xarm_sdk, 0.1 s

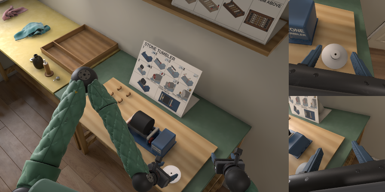R 677 -289 193, 71 41 -57, 50 -87 0, 75. L 549 -96 83, 76 -20 -61, -26 -97 0, 75. Base. Camera -13 -311 1248, 57 35 -74, 52 -86 0
right.set_servo_cartesian([677.3, -288.9, 193.1, 179.7, -55.2, 30.1])
right.set_gripper_position(580)
left.set_servo_cartesian([549.0, -96.3, 83.2, -179.9, -52.1, -14.9])
left.set_gripper_position(578)
base.move(0.0, 0.0, 0.0)

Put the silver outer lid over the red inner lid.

right.set_servo_cartesian([677.4, -288.9, 193.0, 179.8, -55.2, 30.0])
left.set_servo_cartesian([552.4, -97.7, 76.5, -179.9, -52.1, -14.9])
left.set_gripper_position(400)
